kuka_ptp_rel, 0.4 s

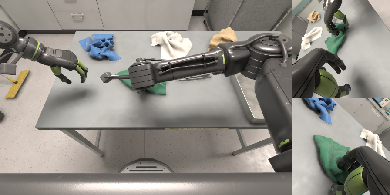R joints 83 15 -100 111 40 -87 100, 446 31 856, 5 0 -100, 100 4 5, 41, tips 15 19 124, 21 75 125, 4 74 126, -13 75 121, -27 77 110. L joints 59 69 -56 104 106 -70 -46, 431 268 908, 0 0 -100, -27 96 0, 33, tips 15 -23 124, 24 -71 125, 6 -71 125, -10 -40 66, -22 -40 59. Torso joints 373. Base. Head 0 58. Camera 91 2 1327, 53 0 -85, 0 -100 0

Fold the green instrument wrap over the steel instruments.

R: PTP_REL {A1 2.86, A2 2.88, A3 2.84, A4 2.27, A5 3.40, A6 0.95, A7 -4.78}
L: PTP_REL {A1 1.22, A2 -3.21, A3 -0.62, A4 -0.47, A5 -3.24, A6 0.79, A7 5.26}
L: GRIP(32.9)
